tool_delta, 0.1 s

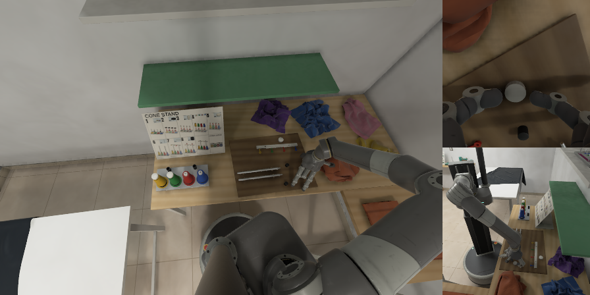R 477 954 329, 0 100 0, -41 0 -91, 37, tips 0 -31 157, 30 125 157, 0 29 160, -30 125 157. Base. Head 59 64. Camera 977, 0 90 44, 100 0 0

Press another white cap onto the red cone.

R500500502500500500499t500500500i500500501m500499500r500499501 E499500
